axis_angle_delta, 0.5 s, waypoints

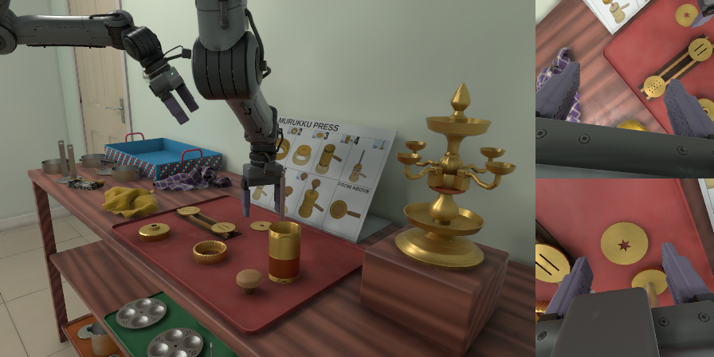R 407 -109 54, 0 0 -100, 79 -61 0, 80. L 407 138 291, 39 -36 -85, -88 -43 -22, 94. Base. Camera -364 -581 401, 83 49 -28, 51 -86 1

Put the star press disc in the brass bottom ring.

right position: 0.1 0.1 -4.0; rotation: 0.21 -0.88 0.42 0.7
left position: 0.0 0.0 0.0
base: 0.0 0.0 0.0
